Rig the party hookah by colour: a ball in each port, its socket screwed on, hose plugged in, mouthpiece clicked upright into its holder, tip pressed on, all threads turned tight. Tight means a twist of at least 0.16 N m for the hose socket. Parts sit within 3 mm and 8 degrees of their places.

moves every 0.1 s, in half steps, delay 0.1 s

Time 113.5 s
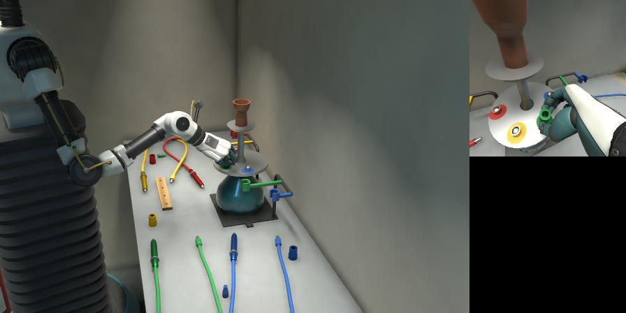C526 R493675600526584549588500453022t514526624i524562625m507563626r490540566l478539560e388663559

R491498509499594502500t504531488i497487494m499484493r500500497
R493500510497596501500t505535485i497484493m499481491l501501497
R493500510497596501500t507533486r500500497
R493500510499598502500t508531487i498484494m498479490r500500497l501500498
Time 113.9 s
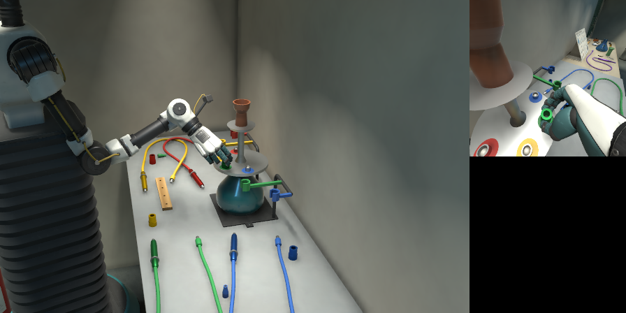C526 R493675601550584523541501409016t512531623i523561625m507564626r490540564l479540557e388665588

R494498508500592500500t510530487m496477488l500500498
R494498508498580499500t512529488r500500497l500500498
R493498505497560501500m495475487l500500498
R492498503499532502500t516528488r500501497l500501498
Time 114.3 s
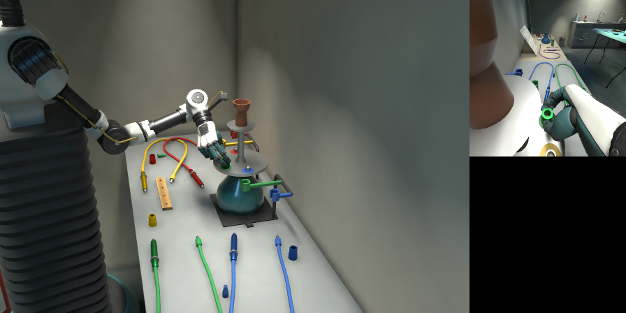C526 R494674601554583489479500402014t507533622i525559625m506566627r490540561l479540555e400655605

hold
R493496501500504500500t516529488i495485493m493475486r500501498l500501498
hold
Rt517529488i495484493m494474486r500501498l500501498
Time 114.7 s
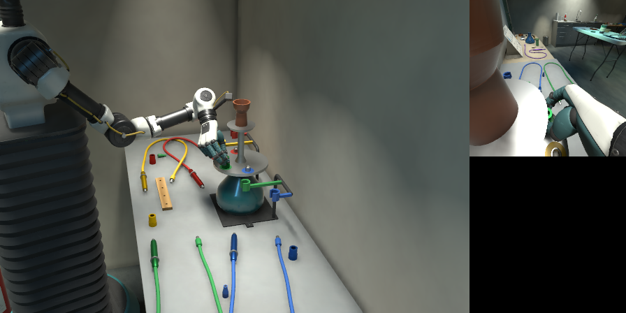C526 R493675601551584482466500406015t508533622i526560625m511565626r490541558l478541553e404651608

Rt512518494i497490496m498484493r500501499l500500499
Rt503503499i500498499m501497499r500500501l500500501
Rt501498500i501502500m503502500
Rt501496500i501504500m503504500
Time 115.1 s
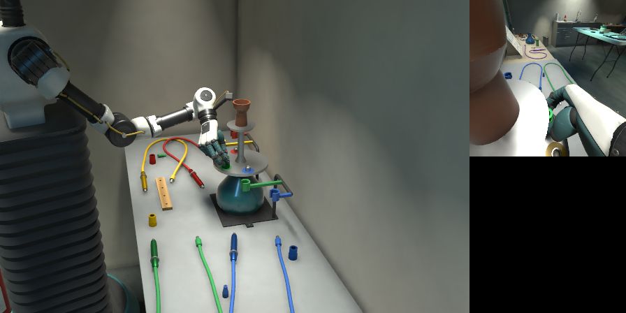C526 R493674601551584481466500406016t507532622i525561625m508566627r490541557l478541552e404651608

Rt502492501i500509500m502507499r500499501l500500501
R497496501t505485502i499514500m499511499r500500503l500500502
R497486501t505489502i498512500m498507499r500500504l501498505
R489462503500498500500t505494501i498506499m497503499r500500503
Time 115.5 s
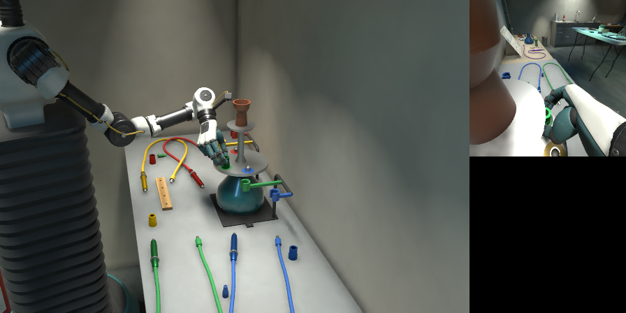C526 R492674601551584481465500406038t511522623i526573626m509575626r490541560l478541554e404651608

R487450503500488504500i499500500r500500502l500500503
R499464497499470511500r500500502l500500502
R514482489494456515500m499499500
R521490486490450515500r500500502
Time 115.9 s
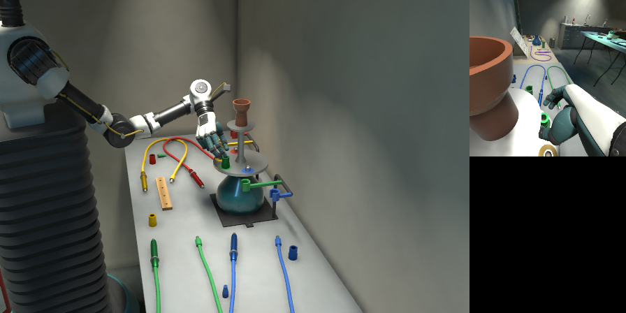C526 R492667601549586488479498402042t514518624i524575626m507576625r490541563l478540558e403652607

R523490487488450514500r500500502l501500501
R520490488486450513500
R518488487485450512500r500500502l500499501
R515488485481450510500
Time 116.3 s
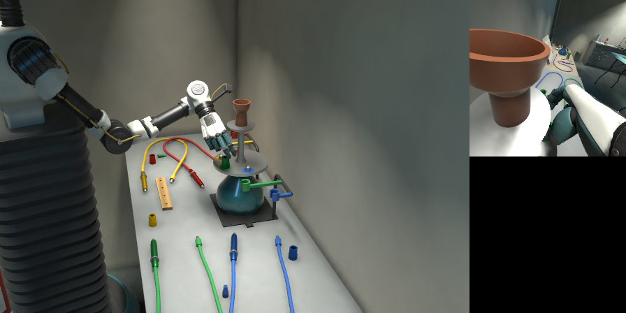C526 R497666599542591496516489402042t514518624i524575626m506575625r490541565l479540559e402655602

R512488486479452510500
R509490487478452509500
R509490487476452508500
R506492488473452509500
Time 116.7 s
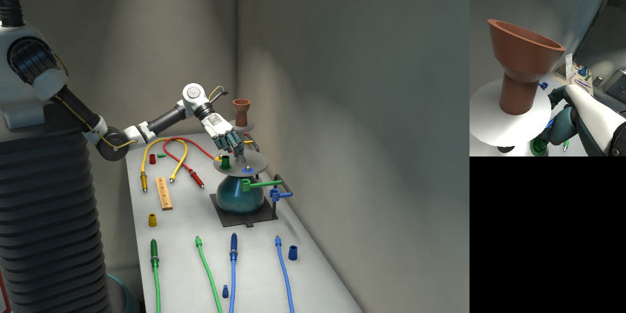C526 R500665595536593496550477417042t514518624i524575626m506575625r490541566l478539560e400658595

R503490486474454507500
R500490487472456506500
R499490488469456504500
R500488491468456501500
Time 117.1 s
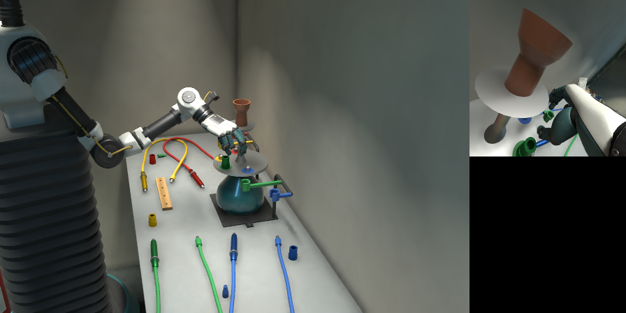C526 R501663592534593489575466444042t514518624i524575626m506575625r490541566l478539560e398661587

R497484492468458501500
R497482494466460500500
R497480494465460498500
R496480495463460497500
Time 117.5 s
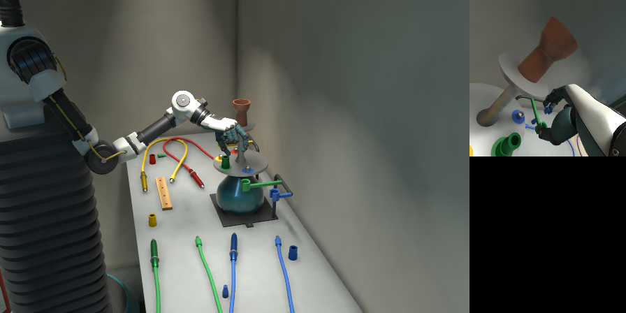C526 R501661590538589477588457479042t514518624i524575626m506575625r490541566l478539560e395663580

R494478495463462494500
R492476498463462494500
R491474500462464491500
R492470503460464491500
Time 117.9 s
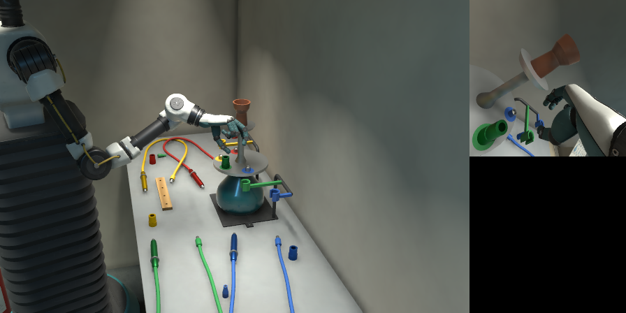C526 R501656588550580466587453517042t514518624i524575626m506575625r490541566l478539560e391664573

R491470504461466489500
R488470505461466489500
R485474508459466488500
R484472510460466486500
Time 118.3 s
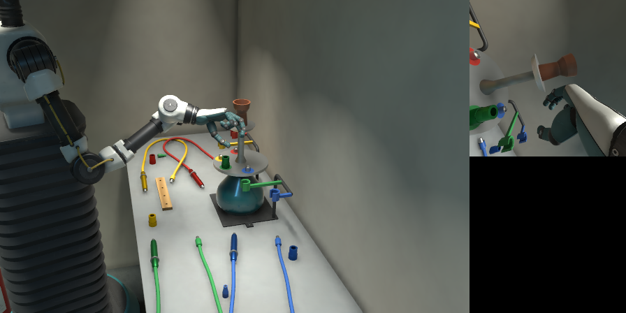C526 R500650589565564459574457551042t514518624i524575626m506575625r490541566l478539560e388665566

R483474511460468486500
R482472513459468483500
R478476516460468482500
R470488518461468484500
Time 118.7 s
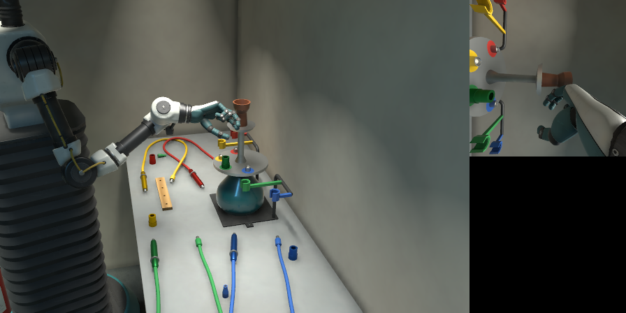C526 R497644591581543460555469578042t514518624i524575626m506575625r490541566l478539560e384664559

R463510519467470490500
R457546514477474501500
R451578508486478513500
R446592504493482519500
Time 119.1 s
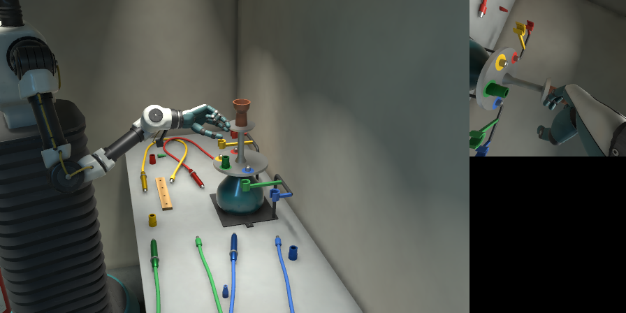C526 R489650594590533470536485592042t514518624i524575626m506575625r490541566l478539560e377664550

R445590503494486520500
R440590498496486521500
R437586496498486521500
R433584495498488521500
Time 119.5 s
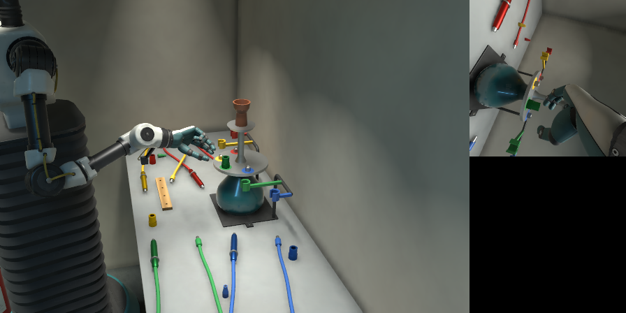C526 R477670594587544479527493596042t514518624i524575626m506575625r490541566l478539560e364663543

R431580494498488521500
R426578491498488521500
R422574489500490522500
R419572487500490522500
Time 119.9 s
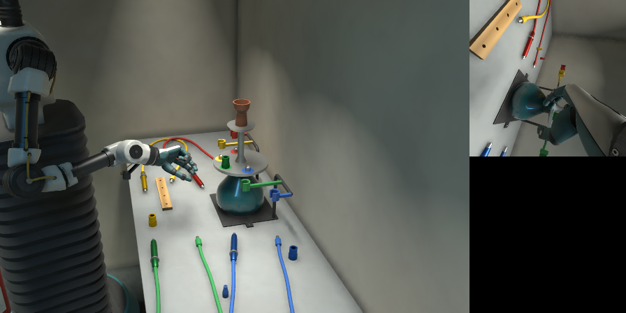C526 R462687593581557485520498598042t514518624i524575626m506575625r490541566l478539560e353660537

R419566487501492521500
R416562484501492521500
R413558482502492521500
R409554480502492521500
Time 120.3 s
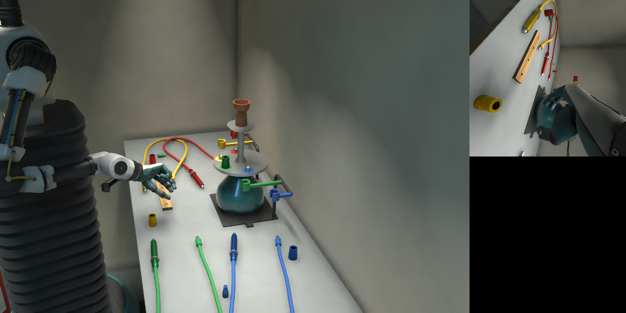C526 R444702589572568490514500599042t514518624i524575626m506575625r490541566l478539560e341655531

R411548481502494519500
R422538482501496516500
R441526488502498514500
R471512494
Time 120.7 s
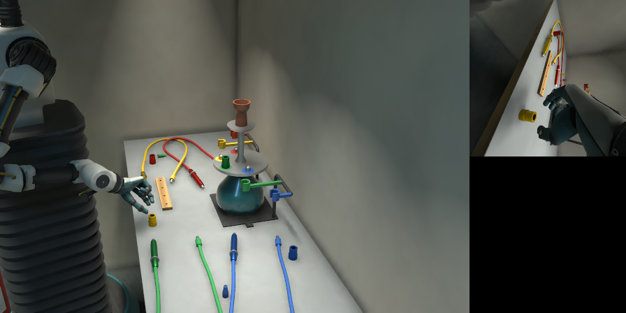C526 R425712585563577494510500599042t514518624i524575626m506575625r490541566l478539560e331647526

R493502501
R501500503
hold
R505502503
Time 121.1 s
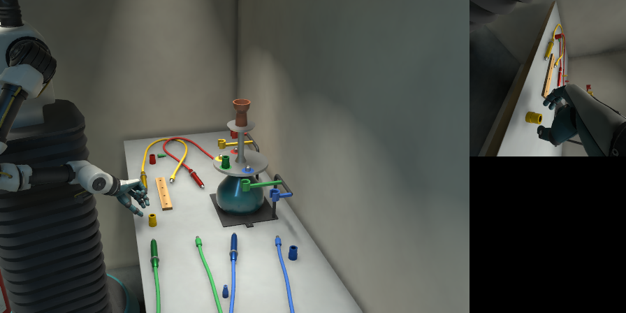C526 R423713584561579494510500600042t514518624i524575626m506575625r490541566l478539560e330645525

R515514506
R524526506
R527530505
R524526501
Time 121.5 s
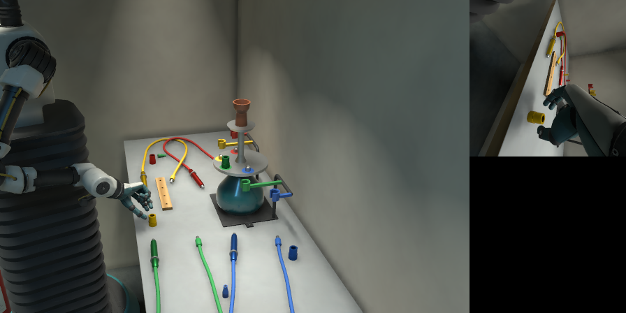C526 R427717585562579494510500600042t514518624i524575626m506575625r490541566l478539560e332648527

R521524499
R518518500
R510510503
hold
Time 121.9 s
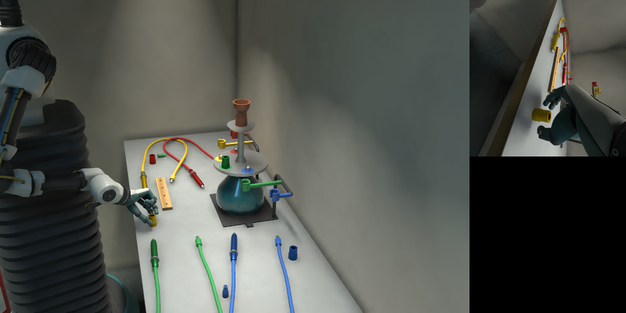C526 R431722584561579494510500600042t514518624i524575626m506575625r490541566l478539560e335651530

R499498502
hold
Rt501504501i499494500m500495501
Rm500495501
Rt501504500i500494500m500495500
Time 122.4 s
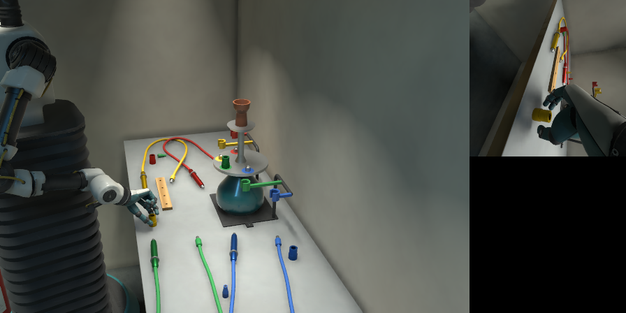C526 R431722584561579494510500600038t515520624i524572626m506573626r490541566l478539560e336652530

Rt500505500i500494500m500494500
Rt500505500i500494500m500494500
Ri500494500m500494500
Rt500505500i500494500m500494500
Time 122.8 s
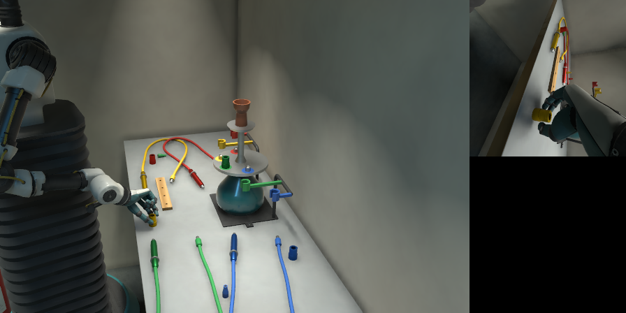C526 R431722584561579494510500600025t515526625i524565626m506566626r490541566l478539560e336652530

Rt500505500i500494500m500494500
Rt500501499i500499499m500494499
Rt500504499i500496499m500498499
Rt501512497i499493498m500496498r500500498l501501499
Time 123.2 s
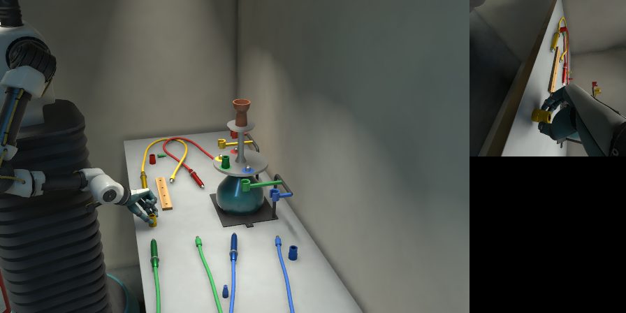C526 R431722584561579494510500600021t515526625i524562626m506560626r490541566l478539560e336652530

Rt502520495i498490498m500494497r500500497l501501497
R501492503t502524493i498488496m500491496
R501476503t503522493r500500497l501500497
R508458506499502502500i498487495m499490495r500500497l501500498
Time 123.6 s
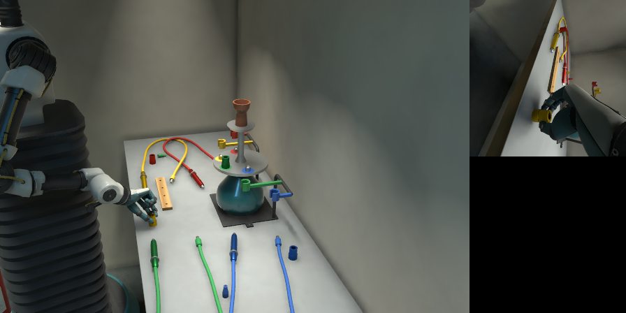C526 R431721584561579494510500600017t514529624i524562626m507560625r490541563l479540557e336652530

R523444512499504506500m499490496l500500498
R547444522498510512500r500500497l500500498
R579458539496514521500
R598470550496516525500r500500497l500501498
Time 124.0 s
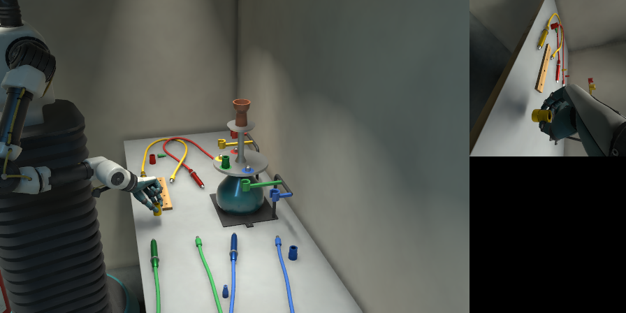C526 R437711587556582491515501599017t514529624i525561626m506559625r490541560l479540555e341651527

R601466557497514528500
R591452558497508528500
R581438557495502527500r499501498l500501498
R570426556496498525500
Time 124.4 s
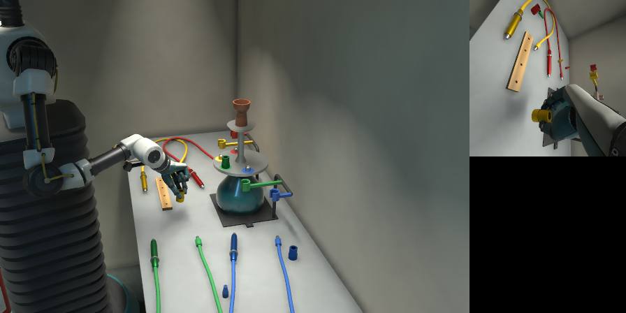C526 R457704598538591485522507597017t514529624i525561626m506559625r491541558l479541553e363663543

R561414556497496523500
R550404551497494523500
R541398546498492521500t504521493m500492496r500502499
R534398538495486518500
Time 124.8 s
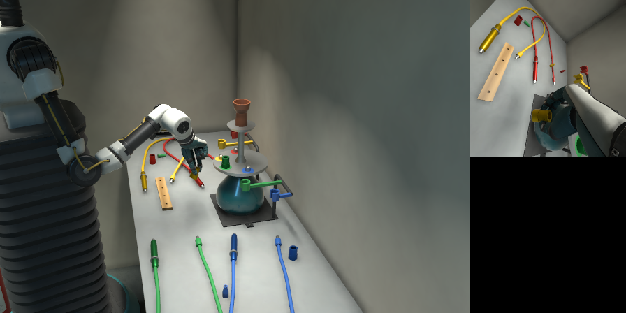C526 R469686609522596483517513598017t514529624i525561626m506559625r490541556l478541551e387664560

R532404530495478513500
R530424520496466507500
R533458506498456499500
R536488496502450492500
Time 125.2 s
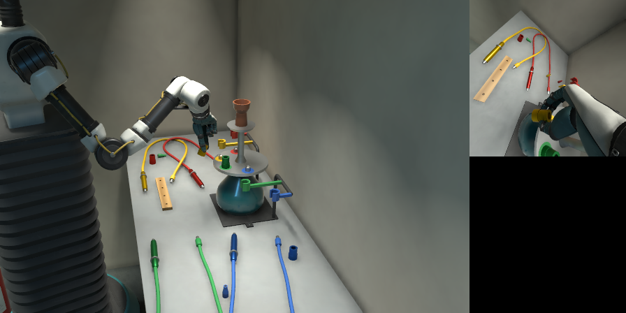C526 R476669615517597484496517599017t516529624i525562626m507559625r490543556l478541551e405656572

R536504492506448488500
R536508492510448485500
R535506493511450483500
R532504494514450482500
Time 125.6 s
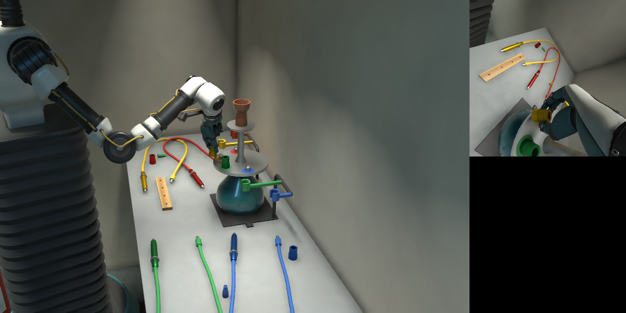C526 R484670613530595498461514591017t516529624i525562626m507559625r490543556l478541551e413650571

R527502496517450484500
R519500498520452488500
R507496504522452491500
R498494508525452495500
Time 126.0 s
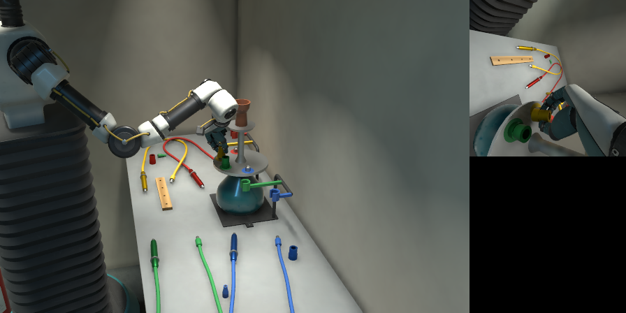C526 R490671613535591522433509573017t515529624i525561626m507560625r490543556l478541551e418644569

R494490512527454496500
R493488514524464497500
R494492508513482497500
hold
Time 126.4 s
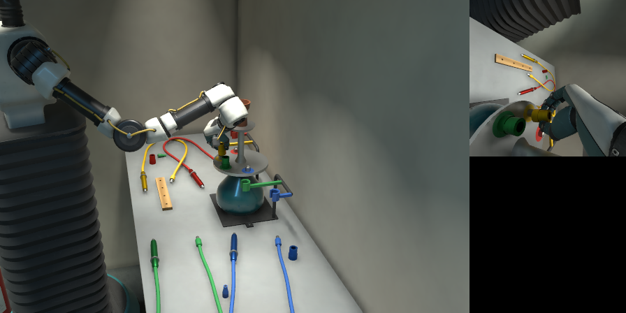C526 R489670616528584546414500552016t515529624i525561626m507559625r490543556l478541551e422639570

hold
R496496498500500500500
hold
hold
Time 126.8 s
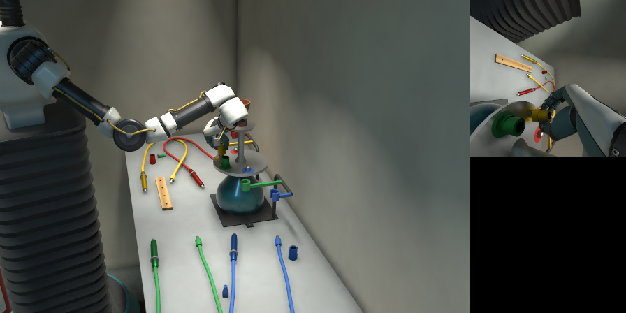C526 R489670616528584547414500551016t515529624i525561626m507559625r490543556l478541551e422639570

hold
hold
R495494502
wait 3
R495496502500516500500
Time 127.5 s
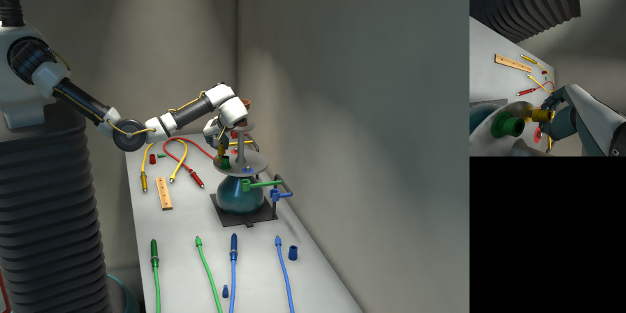C526 R489669616528584547414500551016t515529624i525561626m507559625r490543556l478541551e422639570

R491498504499532502500
R492504503500528509500
R497510501502514514500
R502516501501504512500
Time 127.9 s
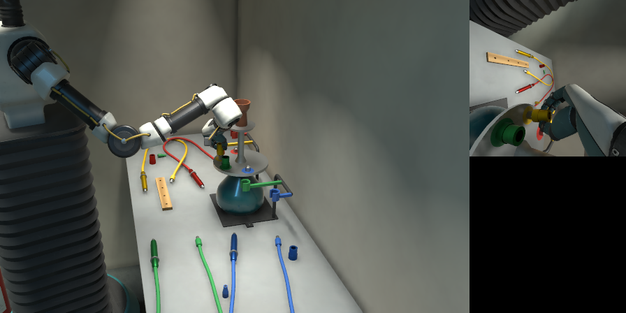C526 R488670616532585542423498564016t515529624i525561626m507559625r490543556l478541551e418642565

R501518503
R497514501t505521494i497486496m499494498
hold
hold
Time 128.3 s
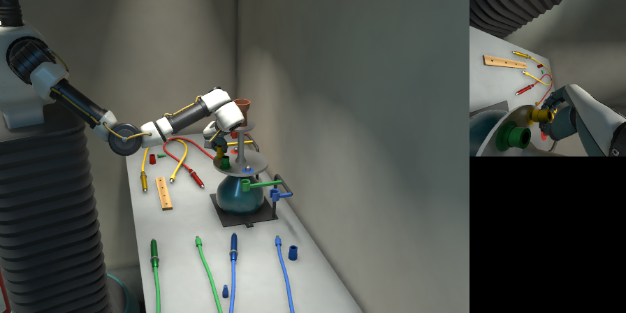C526 R488672616529586542424494565015t515529624i524561626m507558624r490543556l478541551e419641567

hold
R495498502498516499500t505521493i497485494
R493498501498536499500
R492500503498562499500
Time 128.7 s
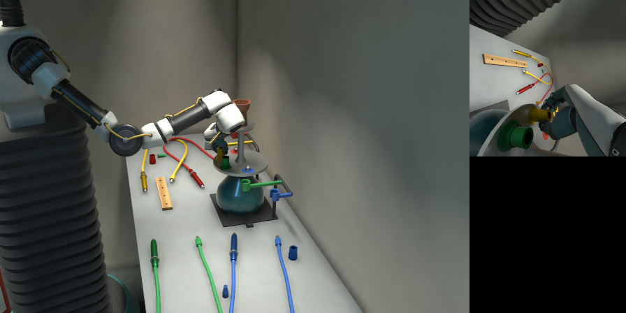C526 R489674617530586540427494568016t515529624i524562626m506558625r490543556l478541551e418643566

R491500504500584500500
R490498506500594500500
R492498507501590498500
R493498510501586498500
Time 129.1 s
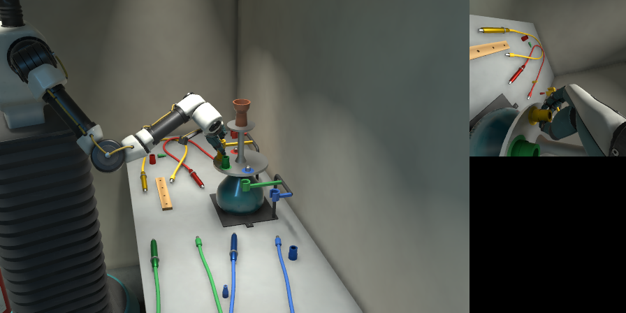C526 R489674617546587518473494596016t514529624i524562626m506559625r490543556l478541551e405652557

R493498510501584498500
R495498509500582500500
R495498509498582499500
R497498510498582499500
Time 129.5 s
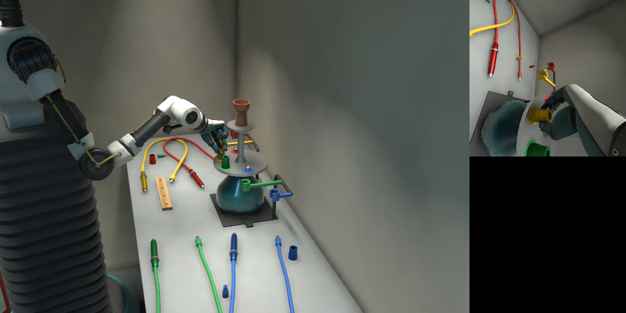C526 R489674617549587490532494595016t514529624i524562626m506559625r490543556l478541551e393663571

R498498508498578499500
R498498508498570499500
R496496507498548499500
R495496504500522500500
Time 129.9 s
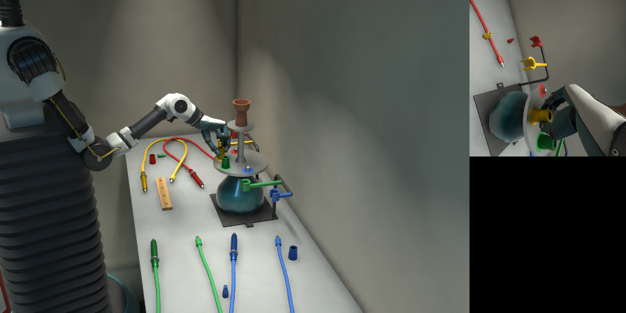C526 R489674617536587465577494564016t514529624i524562626m506559625r490543556l478541551e387665594

hold
Rt506523493i498485495m500493497
Rt506520493i498486495m500494497
R495498506498498499500t503509498i499494498m500497499
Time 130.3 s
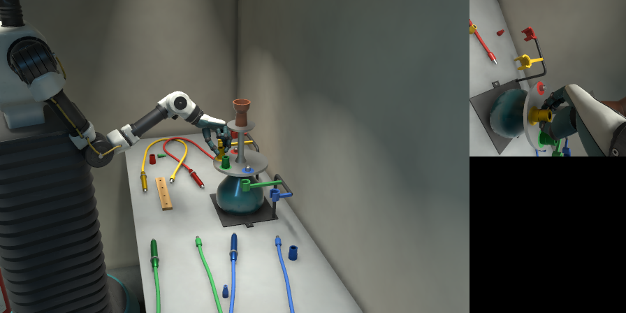C526 R489674616533587462582494556016t514529624i524562626m506559625r490543556l478541551e387664597

R495498506498494499500t500499500i499500500m500501500
R494498503499482502500t500498500i499503500m500503500
R492498503499470502500t500496500i500505500m500505500
R491496500496450500500t501496500i500506500m500508500r500499502l500499502
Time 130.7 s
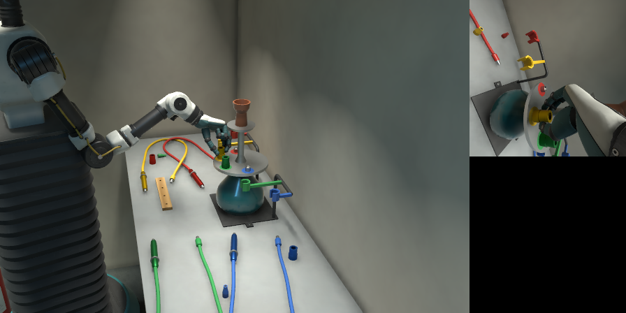C526 R489674617535586464577495563021t514527625i523564626m506561626r490543556l478541551e387665596

R493496496494428499500m500508499r500498506l500498505
R495494493494416499500t501500500i500502500m500504500r500499504l500499504
R493494492495414497500t501502500r500497504
R493494492495412497500r500498504l501499503
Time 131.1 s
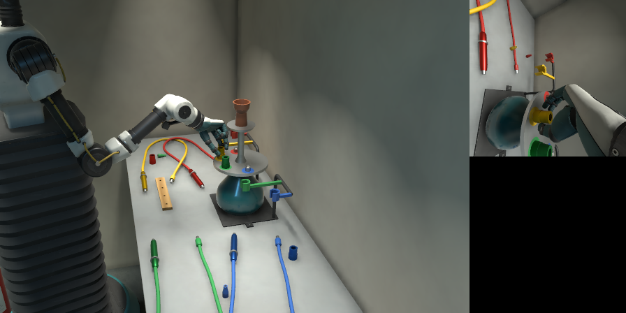C526 R489674617550585482536498593030t515524625i524568626m506569625r490541560l478540555e390665580

R495496493496412498500
R498496495500414500500l501499503
R501494494500414500500r500500502
R502494492500408500500r500501501
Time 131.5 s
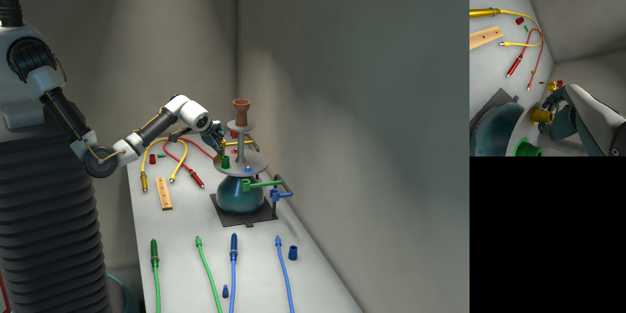C526 R488674617553584513475501597028t515526625i524568626m506568626r490539564l479539558e400656559

R505492491502402501500r500501501l500500501
R505492494502410501500r500501501
R504492497502424501500
R498494499499454502500
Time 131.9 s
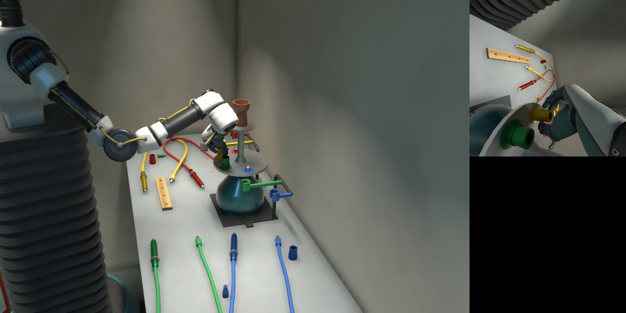C526 R489674616534584543422500562028t515526625i524568626m506568626r490540566l479539559e416645563

R496492500
hold
R496494498500500500500
hold
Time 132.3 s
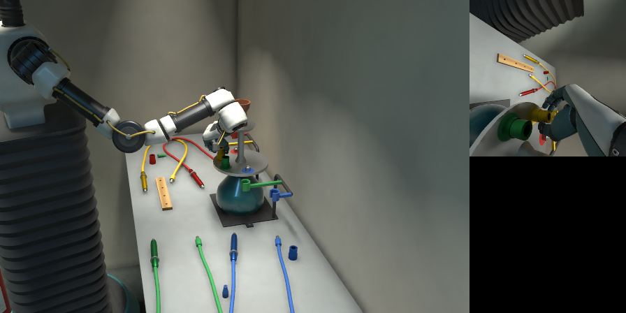C526 R488673616528584547414500551028t515526625i524568626m506568626r490540566l479539559e421640570

hold
hold
hold
R496496503500504500500t500506500i500494500m500494500
